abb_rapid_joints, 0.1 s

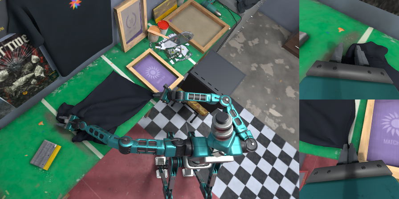R joints 93 -16 -92 68 -109 44 31, 452 308 65, 33 66 -67, 89 -45 0, 6. L joints 49 88 -76 35 -128 18 65, 274 957 24, 27 87 -41, 96 -29 0, 38. Torso joints 10. Camera -128 555 1319, 39 -15 -91, -5 -99 14
T_ROB_R: MoveAbsJ [93.2,-16.4,-92.4,68.5,-108.7,44.4,31.4], vmax, fine, tool0;
T_ROB_R: g_MoveTo 5.9;
T_ROB_L: MoveAbsJ [49.4,88.0,-75.8,35.0,-127.9,17.8,64.9], vmax, fine, tool0;
T_ROB_L: g_MoveTo 37.6;
Set_torso [10.2];

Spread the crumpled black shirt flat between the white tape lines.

T_ROB_R: MoveAbsJ [93.3,-16.2,-92.4,68.8,-108.8,44.4,31.6], vmax, fine, tool0;
T_ROB_R: g_MoveTo 4.9;
T_ROB_L: MoveAbsJ [50.6,92.1,-74.2,41.2,-130.1,21.2,65.7], vmax, fine, tool0;
